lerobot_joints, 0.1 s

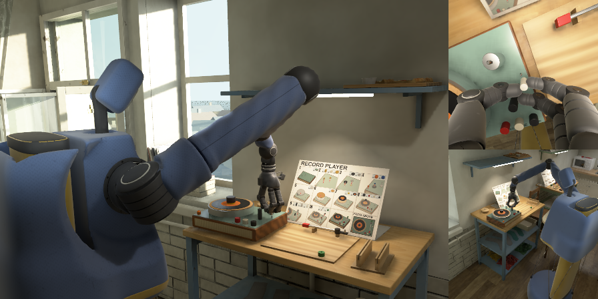R joints 120 12 -123 99 -60 25 -85, 768 27 94, 0 0 -100, -18 -98 0, 0, tips 0 -13 159, 15 14 161, -15 1 156. Torso joints 604. Base. Camera -401 -1168 623, 61 78 -15, 78 -62 -3
{"j1.pos": 120.3, "j2.pos": 12.1, "j3.pos": -123.2, "j4.pos": 98.5, "j5.pos": -59.9, "j6.pos": 25.0, "j7.pos": -85.2, "grip.pos": 0, "thumb_x.pos": 0.0, "thumb_y.pos": -13.1, "thumb_z.pos": 159.2, "index_x.pos": 15.2, "index_y.pos": 13.9, "index_z.pos": 161.4, "middle_x.pos": -15.2, "middle_y.pos": 1.1, "middle_z.pos": 155.7, "t1.pos": 604.0, "forward.pos": 0.0, "left.pos": 0.0, "turn_left.pos": 0.0}

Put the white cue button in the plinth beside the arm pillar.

{"j1.pos": 120.1, "j2.pos": 11.7, "j3.pos": -123.3, "j4.pos": 97.7, "j5.pos": -59.9, "j6.pos": 25.2, "j7.pos": -85.5, "grip.pos": 0, "thumb_x.pos": 0.0, "thumb_y.pos": -1.6, "thumb_z.pos": 151.8, "index_x.pos": 15.2, "index_y.pos": -0.3, "index_z.pos": 153.9, "middle_x.pos": -15.2, "middle_y.pos": -0.2, "middle_z.pos": 155.0, "t1.pos": 604.0, "forward.pos": 0.0, "left.pos": 0.0, "turn_left.pos": 0.0}
